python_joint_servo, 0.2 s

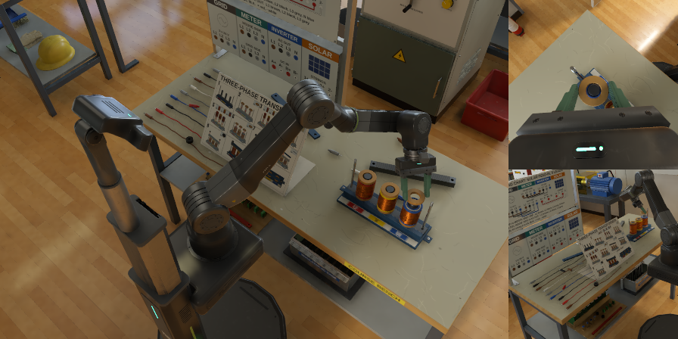R joints 27 56 58 -33 77 -64, 540 -433 177, -36 -41 -84, -75 66 0, 58. Torso joints 528. Base. Camera -432 -712 1437, 45 45 -77, 66 -75 -5
arm.servo_j([0.463, 0.984, 1.015, -0.573, 1.345, -1.123])
arm.gripper.move(0.058)
torso.move(0.528)
base.move(0.000, 0.000, 0.000)

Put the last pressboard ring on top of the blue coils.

arm.servo_j([0.468, 0.994, 1.030, -0.581, 1.315, -1.133])
arm.gripper.move(0.045)
